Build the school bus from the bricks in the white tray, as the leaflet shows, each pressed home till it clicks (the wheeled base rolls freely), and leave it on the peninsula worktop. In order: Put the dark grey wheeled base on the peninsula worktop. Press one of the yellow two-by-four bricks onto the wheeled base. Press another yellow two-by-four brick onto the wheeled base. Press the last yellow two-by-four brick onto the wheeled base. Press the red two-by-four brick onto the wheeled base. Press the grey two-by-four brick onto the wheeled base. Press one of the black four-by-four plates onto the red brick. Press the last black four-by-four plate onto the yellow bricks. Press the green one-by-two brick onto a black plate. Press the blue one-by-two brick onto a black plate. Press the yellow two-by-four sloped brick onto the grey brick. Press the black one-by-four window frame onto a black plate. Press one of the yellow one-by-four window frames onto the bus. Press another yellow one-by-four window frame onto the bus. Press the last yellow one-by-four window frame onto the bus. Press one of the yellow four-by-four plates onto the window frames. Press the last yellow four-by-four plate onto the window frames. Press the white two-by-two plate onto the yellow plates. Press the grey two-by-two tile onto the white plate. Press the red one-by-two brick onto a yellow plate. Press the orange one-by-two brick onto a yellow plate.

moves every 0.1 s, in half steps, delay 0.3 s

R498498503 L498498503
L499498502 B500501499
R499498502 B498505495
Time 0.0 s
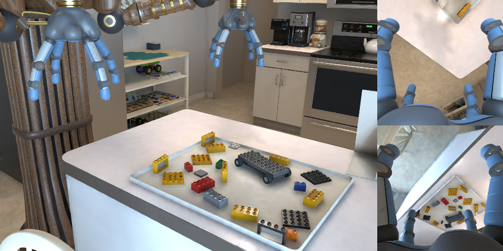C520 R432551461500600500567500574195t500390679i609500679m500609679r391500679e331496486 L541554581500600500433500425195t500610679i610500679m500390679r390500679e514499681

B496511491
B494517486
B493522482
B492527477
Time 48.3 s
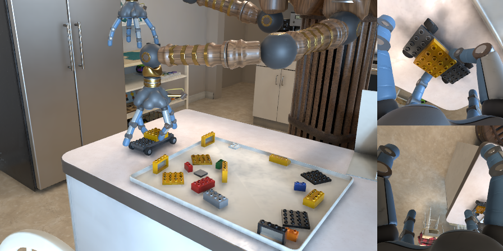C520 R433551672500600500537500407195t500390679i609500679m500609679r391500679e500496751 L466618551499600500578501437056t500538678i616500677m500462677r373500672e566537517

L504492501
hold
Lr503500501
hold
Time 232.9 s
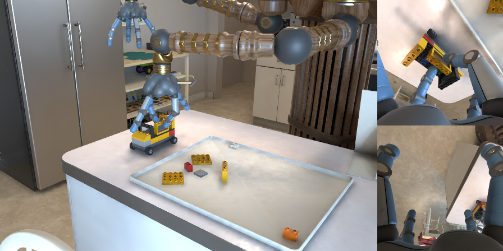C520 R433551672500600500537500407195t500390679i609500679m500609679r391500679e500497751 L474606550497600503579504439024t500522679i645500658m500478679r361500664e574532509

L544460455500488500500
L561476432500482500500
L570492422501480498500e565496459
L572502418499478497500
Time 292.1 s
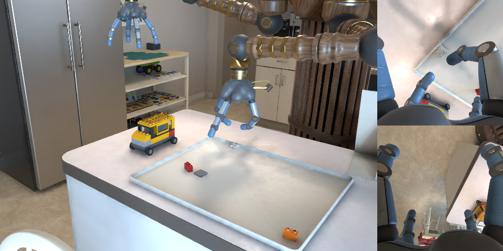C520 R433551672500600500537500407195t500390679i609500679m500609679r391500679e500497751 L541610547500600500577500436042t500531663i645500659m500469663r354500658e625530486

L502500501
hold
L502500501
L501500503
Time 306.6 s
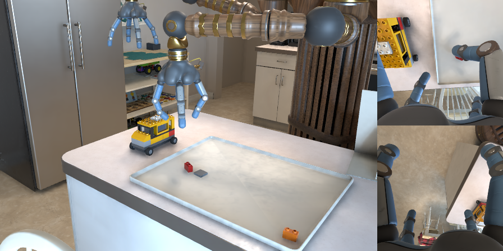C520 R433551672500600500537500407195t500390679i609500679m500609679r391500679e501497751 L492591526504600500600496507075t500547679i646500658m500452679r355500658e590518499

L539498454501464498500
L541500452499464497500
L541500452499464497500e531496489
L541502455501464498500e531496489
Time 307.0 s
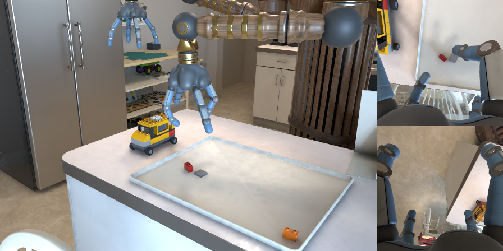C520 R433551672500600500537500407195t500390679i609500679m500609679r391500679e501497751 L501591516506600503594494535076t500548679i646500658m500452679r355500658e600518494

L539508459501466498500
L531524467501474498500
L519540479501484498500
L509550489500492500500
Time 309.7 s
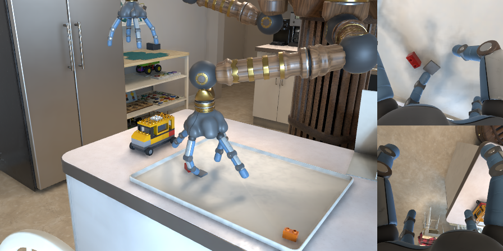C520 R433551672500600500537500407195t500390679i609500679m500609679r391500679e500496751 L513622500506600506571491570076t500548679i646500658m500452679r355500658e612534489

L522496521
L513476513m500503499
L504454505m500502499e493472500
L499444502500510500500m500501500
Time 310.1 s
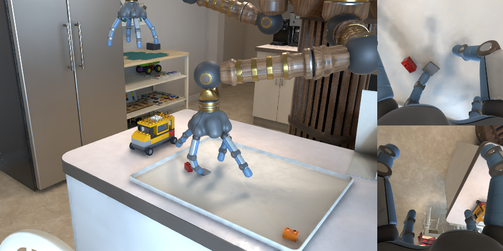C520 R433551672500600500537500407195t500390679i609500679m500609679r391500679e500496751 L517622503506600506571492570077t500548679i646500658m500451679r355500658e615534489

L498446499500520500500t500498499m500502499
L499464497500528500500t500492492m500508492
L499486497500534500500t500489488m500511487
L497496498499536502500t500488487m500512487e486498503
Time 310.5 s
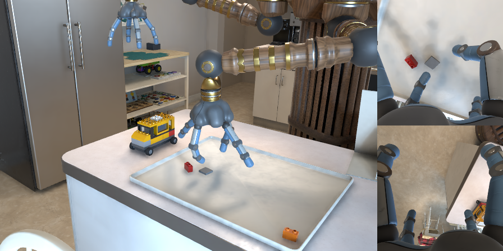C520 R433551672500600500537500407195t500390679i609500679m500609679r391500679e501497751 L518613504506600505574492566075t500547679i646500658m500453679r355500658e617529488

L497498498499536502500t500491495m500503499
L497500498499536502500t500493497i495500504m500511495r503500503
L499502497499536502500t500503501i501500500m500502497r499500499
L498496496498536503500t500503498m500500496r499500499
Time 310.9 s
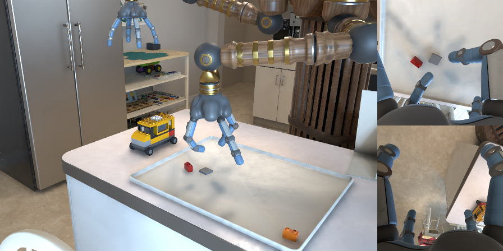C520 R433550672500600500537500407195t500390679i609500679m500609679r391500679e500496751 L517610503506600503589493545048t500534665i646500658m500466665r355500658e616527488

Re495504490 L497498498498536503500t500502498m500498499e492498502
L498500499501536503500t500498498
L499498497501536503500t500497499i498500502m500508496r502500501
L498500496499536502500t500491496i493500506m500517490r506500505
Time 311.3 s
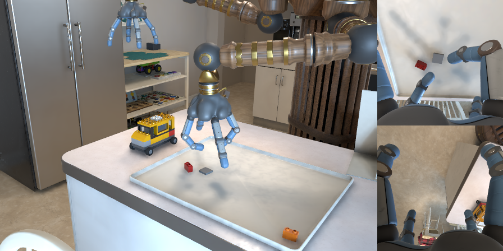C520 R433551672500600500537500407195t500390679i609500679m500609679r391500679e500496751 L516610502506600501597494522044t500533665i646500658m500470663r355500658e615527488

L498500496499536502500t500501500i499500500m500500501r499500499
Re495504490 L498500499501536503500t500502501i502500498m500493504e492500502
L498498499501536503500
L498498496499536502500m500495502
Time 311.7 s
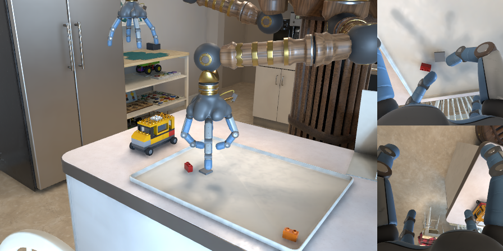C520 R433551672500600500537500407195t500390679i609500679m500609679r391500679e500496751 L515611502504600500599496490028t500527661i642500661m500479657r358500660e616528488

L498500496501536503500
L498500499502536501500
L499500497502536501500
L497500498501534503500e493504500
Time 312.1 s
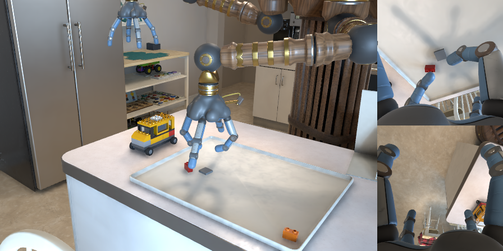C520 R433551672500600500537500407195t500390679i609500679m500609679r391500679e500496751 L514611501502600499594497466041t500531662i646500657m500470662r354500658e616528488

L498500496501532503500
L498500499500528500500
L500498500500520500500
L502498501
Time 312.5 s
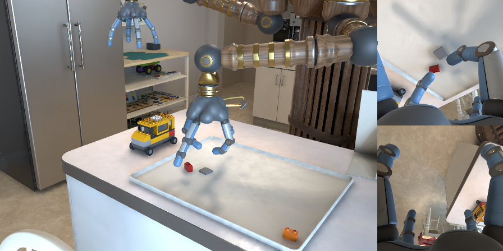C520 R433551672500600500537500407195t500390679i609500679m500609679r391500679e500496751 L513611500501600500579499438042t500531663i646500657m500469663r354500658e616529488

hold
hold
L502516501
L502534501500502500500e493518503
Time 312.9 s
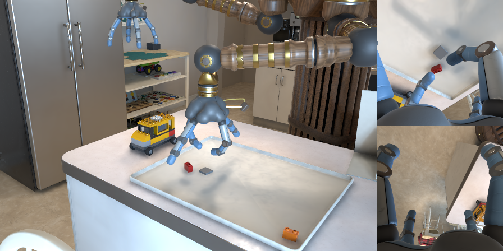C520 R433551672500600500537500407195t500390679i609500679m500609679r391500679e501496751 L513611499501600500571500429042t500531663i646500657m500469663r354500658e616529488

L502546501e493524503
L501550498e488528504
L502548501e488530504
L502534501e488522504
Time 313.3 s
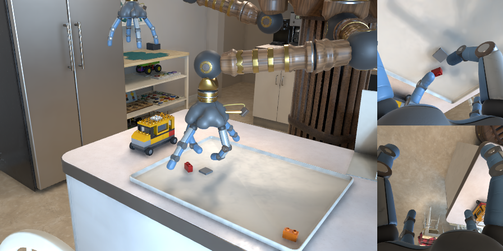C520 R433551672500600500537500407195t500390679i609500679m500609679r391500679e500496751 L513615499501600500570500429042t500531663i646500657m500469663r354500658e616531488

L503528502e495522504
L502520501e495518504
Le493508503
hold
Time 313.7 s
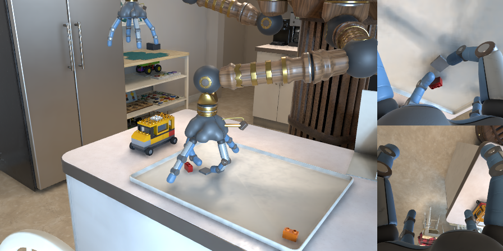C520 R433551672500600500537500407195t500390679i609500679m500609679r391500679e501497751 L513626499501600500570500429042t500531663i646500657m500469663r354500657e615536489

hold
Lt500497500m500502500
Lt500495500m500505500
Lt500495500
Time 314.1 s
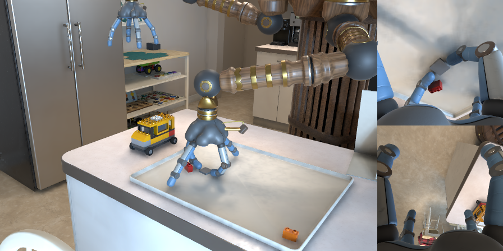C520 R433551672500600500537500407195t500390679i609500679m500609679r391500679e501496751 L513629499500600500570500429042t500531663i646500657m500469663r354500657e615538489

L502500501t500495500m500505500
Lt500496500m500505500
Lt500496500m500505500
Lt500496500m500505500
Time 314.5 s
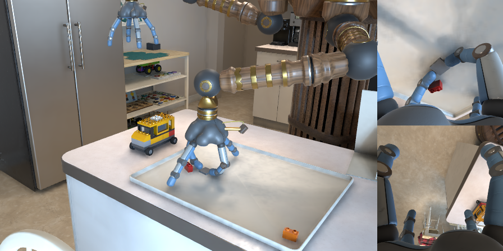C520 R433551672500600500537500407195t500390679i609500679m500609679r391500679e501496751 L513629499500600500570500429033t500526663i646500657m500474663r354500657e615538489

Lt500499499i499500501m500502498r501500501
Lt500498498i494500505m500505496r506500505
Li492500506r508500506
Lt500497498i492500506r508500506
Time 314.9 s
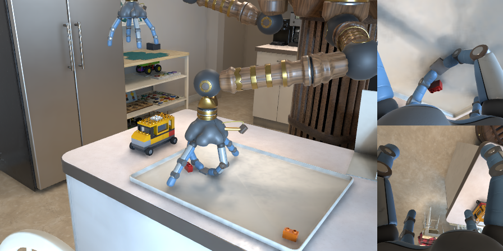C520 R433551672500600500537500407195t500390679i609500679m500609679r391500679e501496751 L513628499501600500570500429026t500522663i646500657m500477664r354500657e615538489

Li492500506m500505498r508500506
Li493500505r507500505
Li493500505r507500505
Li493500505r508500505
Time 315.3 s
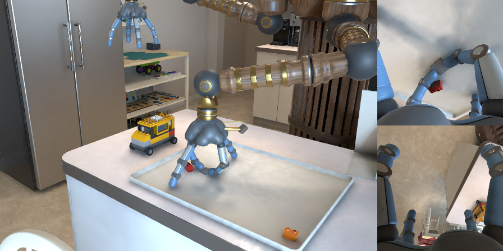C520 R433551672500600500537500407195t500390679i609500679m500609679r391500679e501496751 L513629499501600500570500429025t500522662i638500664m500478662r362500664e615538489

L502498501
Li492500505m500505497r507500505
L502498501t500496498i492500505m500506496r507500505
L502498501i492500505r508500505
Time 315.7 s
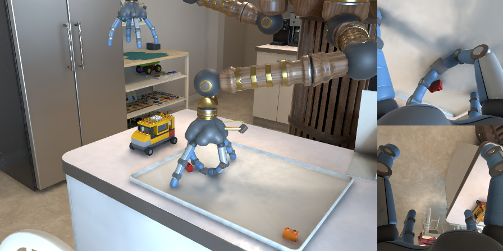C520 R433551672500600500537500407195t500390679i609500679m500609679r391500679e501496751 L513628499500600500570500429025t500522662i633500667m500478663r366500667e615538489

L503498502i492500505r508500505
L503496502i492500505r508500505
L502498501i492500505r508500505
hold
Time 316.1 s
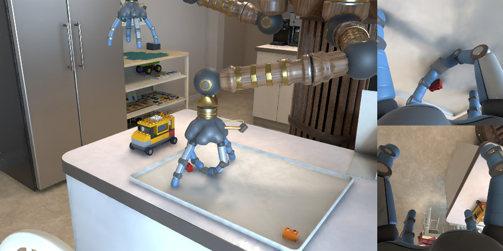C520 R433551672500600500537500407195t500390679i609500679m500609679r391500679e500496751 L513628499500600500570500429025t500522663i629500670m500478663r371500670e615538489

hold
L502494501i496500502
L502486501
L503482502
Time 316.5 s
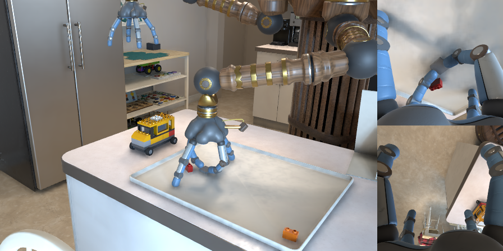C520 R433551672500600500537500407195t500390679i609500679m500609679r391500679e500496751 L513627499500600500570500429025t500522663i625500673m500478663r374500672e615537489

L503478502i497500501r502500501
L502464501
L502446501i497500501r502500501e497474501
Re494506491 L502424501i496500501e496458499
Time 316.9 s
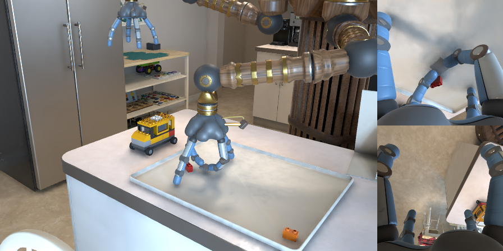C520 R433551672500600500537500407195t500390679i609500679m500609679r391500679e500496751 L513624499501600500570500429025t500522663i621500675m500478663r379500675e615536489

L501406503e494450501
L499396504e491450503
L492396512e484450506
L472434539500496500500e458470513
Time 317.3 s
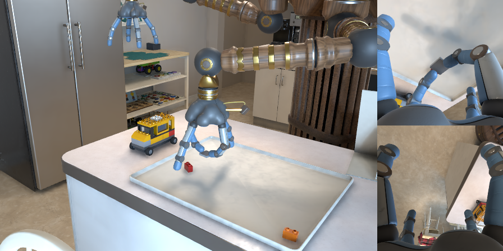C520 R433550672500600500537500407195t500390679i609500679m500609679r391500679e500496751 L513613499500600500570500429025t500522663i617500676m500478663r380500676e616530488

L449470567e431484522
L436492580501496498500e418500528
L434498583501494498500e415506531
L437502586500494500500e415502535
